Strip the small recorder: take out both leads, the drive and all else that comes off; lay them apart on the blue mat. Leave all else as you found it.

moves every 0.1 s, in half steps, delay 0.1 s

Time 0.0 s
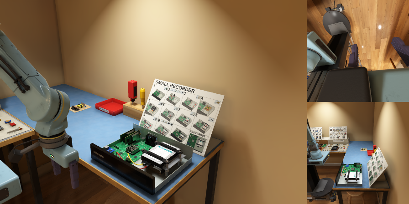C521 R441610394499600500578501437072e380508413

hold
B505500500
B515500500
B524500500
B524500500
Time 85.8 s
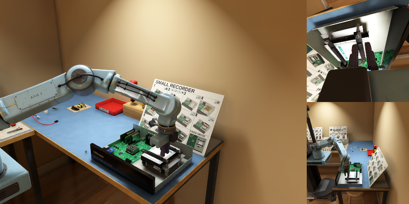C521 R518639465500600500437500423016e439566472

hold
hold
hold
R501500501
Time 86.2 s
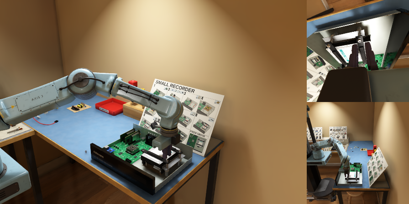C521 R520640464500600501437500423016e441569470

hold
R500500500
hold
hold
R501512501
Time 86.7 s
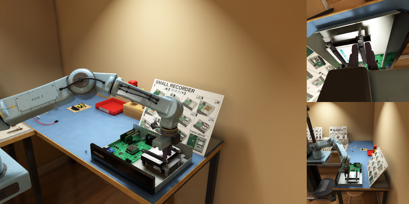C521 R520640464500600501437500423016e441569470

R501524501
R500528500499500501500
R499522499
R497512497
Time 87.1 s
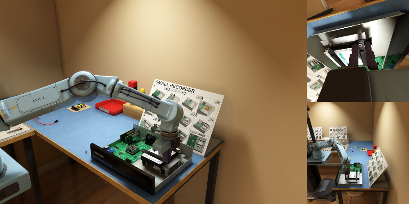C521 R520645464500600500437500422016e441571470

hold
hold
hold
R500500500500500500484
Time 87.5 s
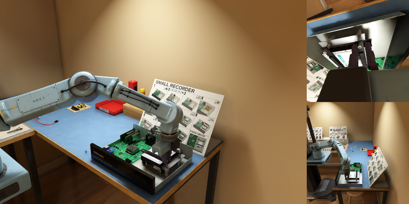C521 R519646464500600500437500423016e441572470

hold
hold
hold
hold
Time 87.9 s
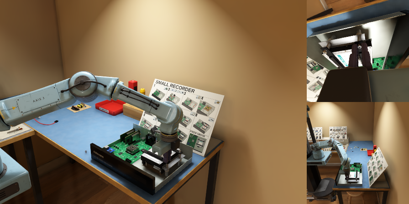C521 R519646464500600500437500423008e441572470

hold
hold
hold
R500500500499484499500
R500496500499472499500
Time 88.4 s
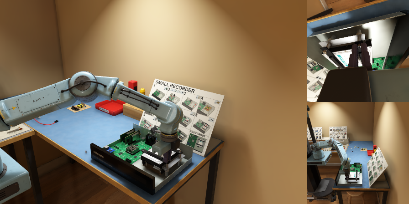C521 R519646464500600500437500423008e441572470

R499486499500480500500
R496474501
R477464511500498500500
R454462525e460444539
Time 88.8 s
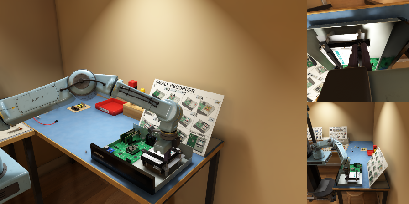C521 R519642464500600500448500415008e439567471

R427474540e443434556
R409494550e436434560
R400506552e431440559
R400512552
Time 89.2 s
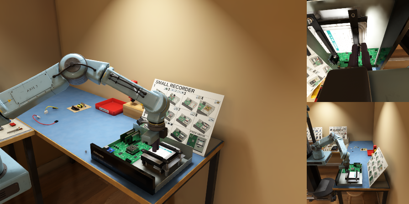C521 R505638472501600500448500414008e430556480

R402518554
R402518554
R400518552
R402518551
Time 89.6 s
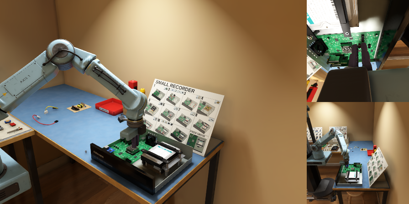C521 R484641483501600500448500414008e415546491

R403520552
R402520554501500501500e436480537
R403518552
R402520551
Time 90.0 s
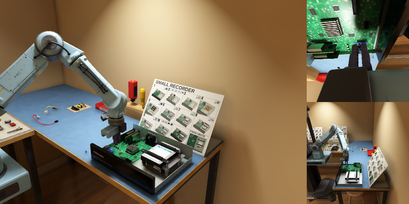C521 R460646496500600500448500415008e398539500

R405524551
R409530550
R416540546
R432548536
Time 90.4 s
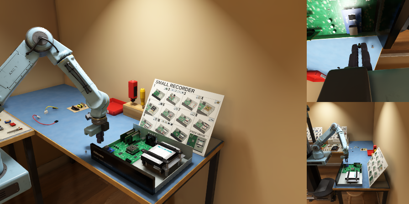C521 R441650505500600500448500415008e388537505

R457546522
R483538508
R497530500
R500524500
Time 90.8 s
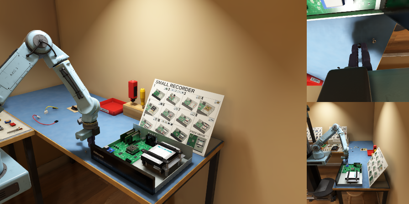C521 R432661510500600500448500415008e387542510

R499514501
hold
hold
R500500500
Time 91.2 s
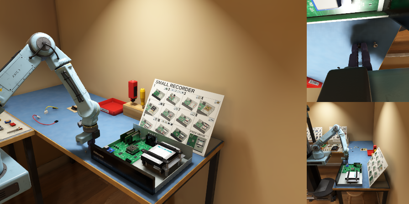C521 R431663511500600500448500415008e388543510

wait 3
R500500500500500500510
R500500500500500500508
hold
hold
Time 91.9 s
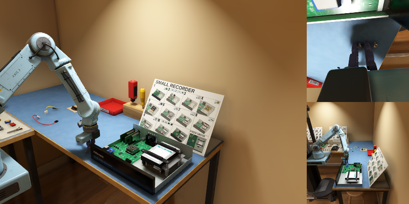C521 R431663511500600500448500415016e387543510

hold
hold
R506484503
R516468502
R540454498500502500500
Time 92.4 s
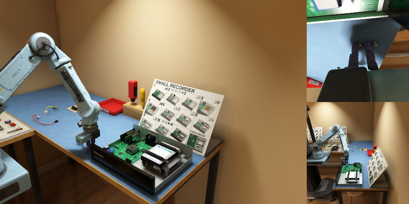C521 R432661511500600500448500415016e386541509

R565450495500504500500
R584454491500504500500
R595462488500504500500
R602468487500506500500
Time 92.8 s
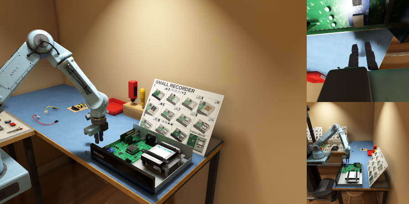C521 R447651510500600500446500416016e392541506

R601472489500506500500
R599476487500504500500
R602476487500504500500
R601476489500506500500
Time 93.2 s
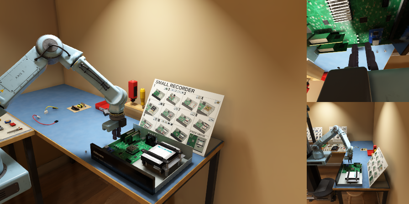C521 R466645507500600500443500418016e401545504

R602476490501506499500
R602478487501506499500
R602480487500506500500
R601484489500506500500
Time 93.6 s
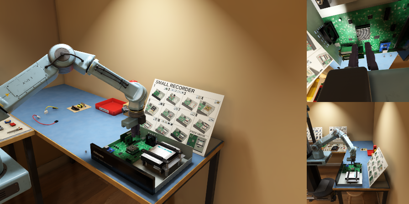C521 R491640504500600500439500421016e419557497

R593492490
R568506492501502499500
R541516496501502499500
R518512499
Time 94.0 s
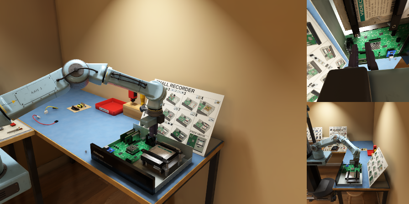C521 R508639502499600500437499422016e431569490

hold
hold
hold
hold
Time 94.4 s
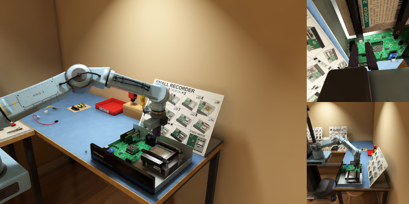C521 R509640502500600500437500423016e431570489

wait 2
R500512500
R500524500
R500530500
R499524499
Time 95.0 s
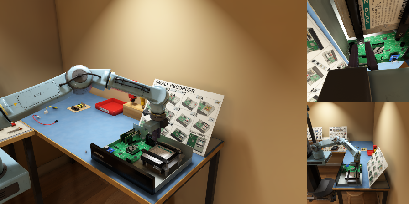C521 R509644502500600500437500422016e432572490

R497512497
R497504497
hold
hold
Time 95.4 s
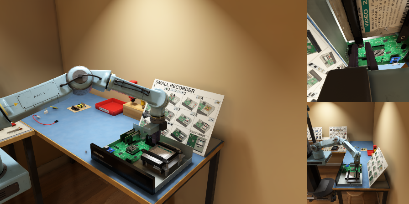C521 R509646502500600500437500423016e431572490

R500500500499500499484
hold
hold
hold
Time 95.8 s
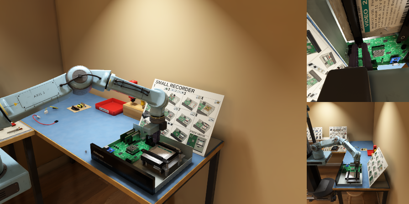C521 R509646502500600499437500423008e431572491

hold
hold
hold
hold
R501498501500486500500
